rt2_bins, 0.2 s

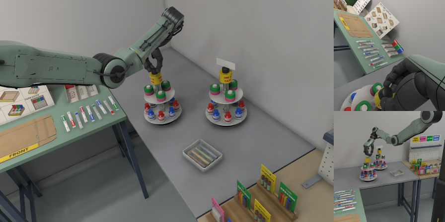R 734 2 308, -1 0 -100, 8 100 0, 22, tips 20 36 148, 31 78 150, 8 76 149, -13 52 68. Base. Camera -107 -656 893, 63 47 -62, 50 -85 -14

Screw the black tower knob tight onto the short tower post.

0 140 138 127 129 128 140 239 128 128 128 128 128 128 128 128 128 128 128 128 128 128 128
